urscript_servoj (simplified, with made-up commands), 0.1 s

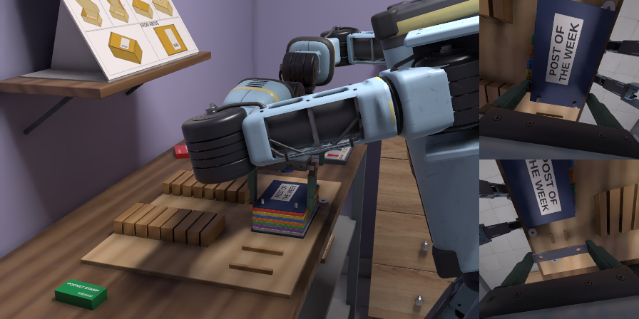R joints 102 41 -92 130 83 -88 -2, 345 -142 958, 0 0 -100, 100 1 0, 99. L joints 94 22 -89 121 76 -92 6, 336 42 926, 0 0 -100, -100 3 0, 110. Torso joints 468. Base. Camera 73 1080 1357, 31 -90 -31, -95 -32 0
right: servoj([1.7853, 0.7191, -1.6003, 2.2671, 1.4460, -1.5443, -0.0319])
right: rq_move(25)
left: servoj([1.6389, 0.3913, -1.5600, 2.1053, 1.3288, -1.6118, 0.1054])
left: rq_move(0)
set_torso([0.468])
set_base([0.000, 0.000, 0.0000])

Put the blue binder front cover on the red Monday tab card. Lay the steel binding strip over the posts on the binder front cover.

right: rq_move(49)
left: servoj([1.6456, 0.3941, -1.5528, 2.1118, 1.3394, -1.6175, 0.1076])
